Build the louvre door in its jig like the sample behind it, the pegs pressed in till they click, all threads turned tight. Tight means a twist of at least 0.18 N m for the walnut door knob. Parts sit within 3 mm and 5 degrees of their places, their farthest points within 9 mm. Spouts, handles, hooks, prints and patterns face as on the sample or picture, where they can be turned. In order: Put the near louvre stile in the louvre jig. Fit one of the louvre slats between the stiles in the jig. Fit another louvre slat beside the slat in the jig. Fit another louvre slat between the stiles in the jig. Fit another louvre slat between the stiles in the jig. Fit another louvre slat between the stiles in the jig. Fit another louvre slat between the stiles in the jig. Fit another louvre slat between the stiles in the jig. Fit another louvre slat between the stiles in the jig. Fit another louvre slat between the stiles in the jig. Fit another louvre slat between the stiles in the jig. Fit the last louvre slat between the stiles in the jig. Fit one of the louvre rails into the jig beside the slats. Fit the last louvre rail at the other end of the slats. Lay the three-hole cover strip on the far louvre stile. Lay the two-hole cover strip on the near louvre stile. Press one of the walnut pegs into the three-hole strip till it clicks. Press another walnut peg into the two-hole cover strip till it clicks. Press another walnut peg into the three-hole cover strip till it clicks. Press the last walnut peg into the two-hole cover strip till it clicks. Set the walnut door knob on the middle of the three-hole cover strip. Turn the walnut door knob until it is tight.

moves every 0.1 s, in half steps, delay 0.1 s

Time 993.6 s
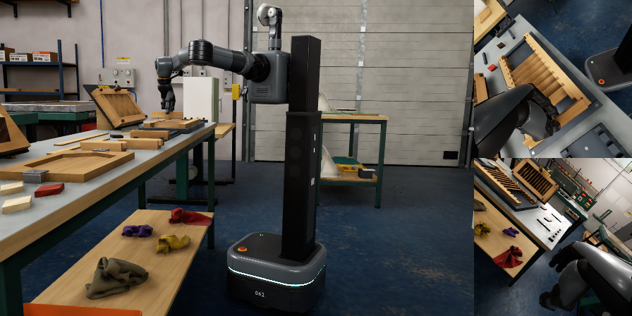C509 R523506898500600500400500496052t517512624i527581625m506581625r484581621e605502851 L419518726497588453491453412000t516462623i524445625m506445624r487458557e462457653

L505500608489500500500
L505500608489502500500
L507500609488502502500
L506502611488502502500
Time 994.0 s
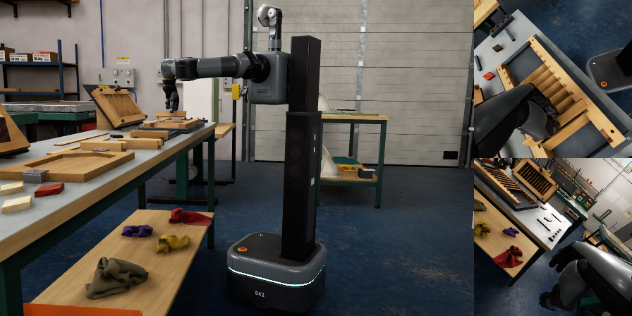C509 R523506898500600500400500496052t517512624i527581625m506581625r484581621e605503852 L420518750497583445490445417000t516462623i524445625m506445624r487458557e447471673

L506502611488502502500
L507500609491502501500
L506502606491500501500
L504508599490502502500
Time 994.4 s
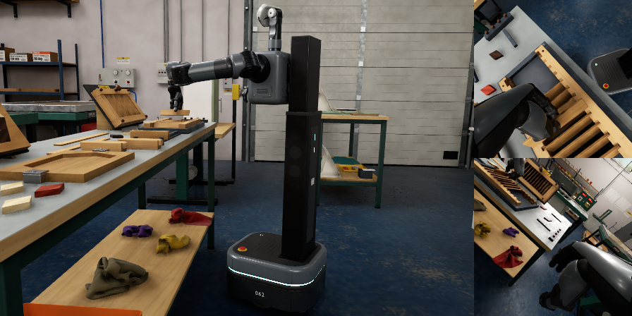C509 R523506898500600500400500496052t517512624i527581625m506581625r484581621e605503852 L422518774496578438489438422000t516462623i524446625m506445624r487458557e440475700

L504514590491502501500
L504520575493502501500
L503520560495500502500
L503516540497500501500
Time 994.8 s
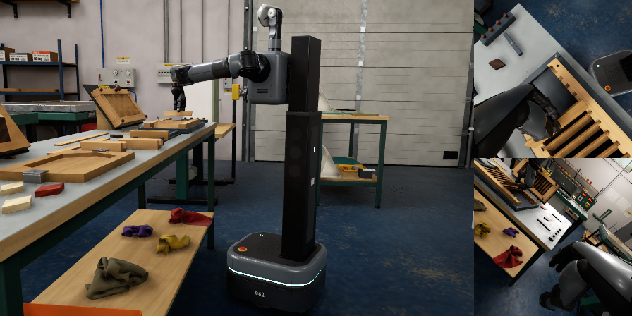C509 R523506898500600500400500496052t517512624i527581625m506581625r484581621e605503852 L423521793495573432489432428000t516462623i524446625m506446624r487458557e441474723

L501510524
L500506511500502500500
hold
L500500500
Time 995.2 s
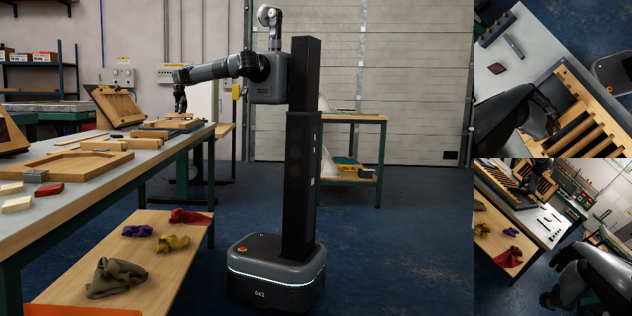C509 R523506898500600500400500496052t517512624i527581625m506581625r484581621e605503852 L423523800495572430489430429000t516462623i524446625m506446624r487458557e444474731

hold
hold
L501500503504498502500
L501502503507496503500e496496490
L501502503508496501500
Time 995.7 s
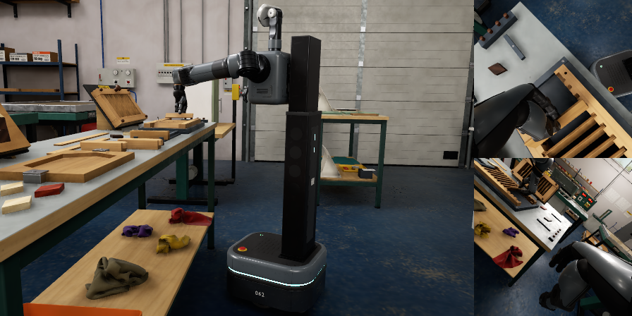C509 R523506898500600500400500496052t517512624i527581625m506581625r484581621e605503852 L423524800494573432490432428000t516462623i524446625m506446624r487458557e444474731

L502502501508498501500
L502508501
L500512500
L499512497
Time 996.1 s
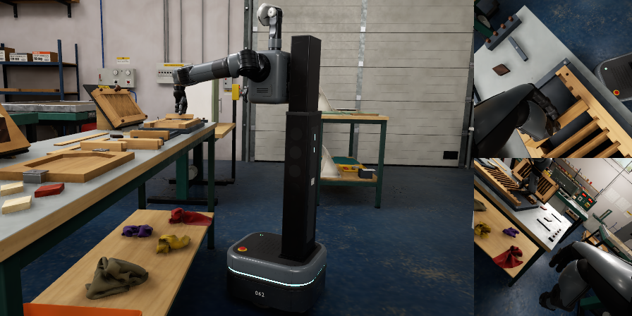C509 R523506898500600500400500496052t517512624i527581625m506581625r484581621e605502851 L423525801495576435492435425000t516462623i524446625m506446624r487458557e443475728

L499510493
L499516482
L498524473t504476490i499516493r500499500
L497526471
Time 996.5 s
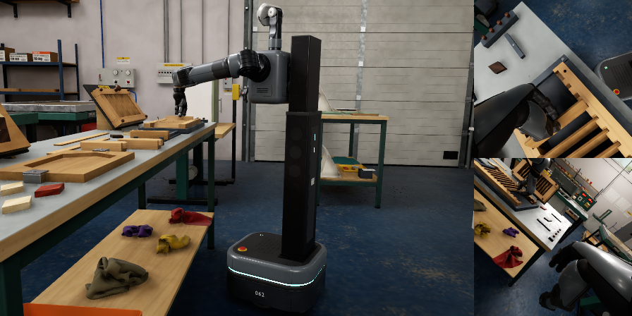C509 R523506898500600500400500496052t517512624i527581625m506581625r484581621e605502851 L423528798494576435492435425000t516462623i524446625m506446624r487458557e443476726

L499522476
L500514485
hold
hold
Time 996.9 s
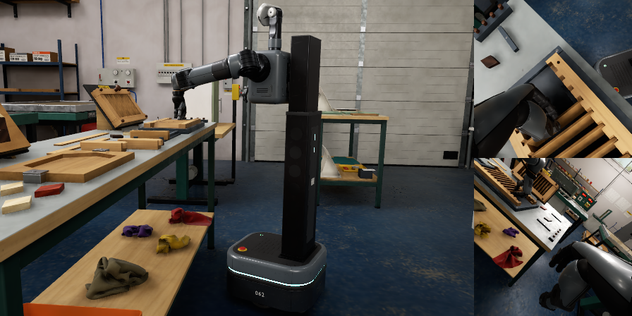C509 R523506898500600500400500496052t517512624i527581625m506581625r484581621e605502851 L423532794494576435492435425000t516462623i524446625m506446624r486457557e442479721

hold
Lt503481493i499512495m500509496
L500498500t501494498i500504498m500503498
Lt500501500i500499500m500499500
L501496503t500501500i500499500m500499500
